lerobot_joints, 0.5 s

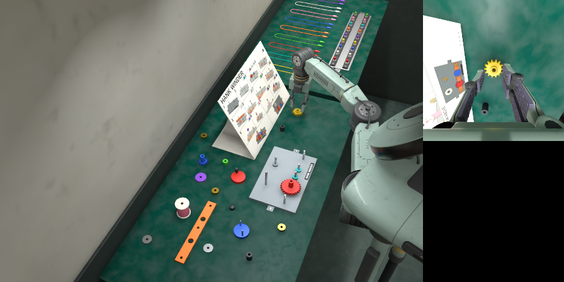R joints 63 96 -88 54 95 -95 -121, 766 -395 50, 0 1 -100, -93 -36 0, 36. Torso joints 602. Base. Camera -70 807 1361, 53 -44 -73, -69 -72 -6
{"j1.pos": 63.3, "j2.pos": 96.4, "j3.pos": -88.3, "j4.pos": 53.6, "j5.pos": 94.6, "j6.pos": -95.2, "j7.pos": -120.7, "grip.pos": 30, "t1.pos": 601.6, "forward.pos": 0.0, "left.pos": 0.0, "turn_left.pos": 0.0}

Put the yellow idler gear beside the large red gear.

{"j1.pos": 63.7, "j2.pos": 94.8, "j3.pos": -88.6, "j4.pos": 54.7, "j5.pos": 93.4, "j6.pos": -93.9, "j7.pos": -120.1, "grip.pos": 21, "t1.pos": 601.6, "forward.pos": 0.0, "left.pos": -0.1, "turn_left.pos": 0.0}
